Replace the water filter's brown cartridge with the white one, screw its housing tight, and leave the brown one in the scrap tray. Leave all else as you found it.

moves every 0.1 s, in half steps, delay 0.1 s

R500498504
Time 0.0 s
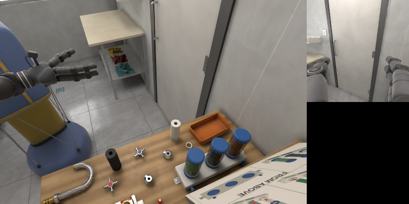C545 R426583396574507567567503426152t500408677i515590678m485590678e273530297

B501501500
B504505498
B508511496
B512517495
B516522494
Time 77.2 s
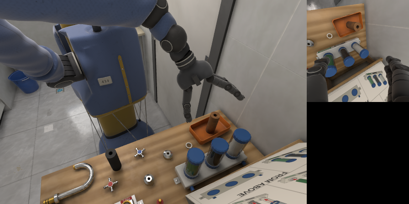C545 R546604350552582477585449512152t500408676i515591678m485591678e406504328

hold
hold
hold
hold
hold
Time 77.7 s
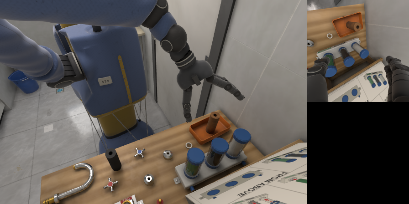C545 R546604350552582477585449512152t500408676i515591678m485591678e406504328

done
